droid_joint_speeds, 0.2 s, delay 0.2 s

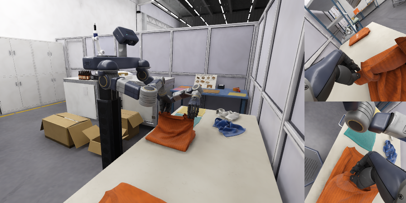R joints 4 79 -86 104 69 -79 21, 319 88 966, 0 -29 -96, 22 93 -28, 0, tips 14 32 124, 21 47 124, 2 47 126, -13 47 122, -28 49 109. L joints 19 44 -24 73 73 -96 -64, 523 73 966, 0 -32 -95, -8 94 -32, 0, tips 14 -34 125, 21 -50 126, 2 -49 126, -13 -48 122, -27 -49 110. Torso joints 600. Base. Camera 765 -982 1346, -43 86 -25, 89 45 1

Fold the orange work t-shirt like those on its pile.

[-0.43, -0.12, -0.14, -0.52, -0.09, 0.01, -0.05, 1.00, 0.000, 0.000, 0.000, 0.000, 0.000, 0.000, 0.000, 0.000, 0.000, 0.000, 0.000, 0.000, 0.000, 0.000, 0.000, 0.13, -0.14, 0.10, -0.37, 0.13, 0.00, -0.53, 1.00, 0.000, 0.000, 0.000, 0.000, 0.000, 0.000, 0.000, 0.000, 0.000, 0.000, 0.000, 0.000, 0.000, 0.000, 0.000, 0.001, 0.000, 0.000, 0.00]
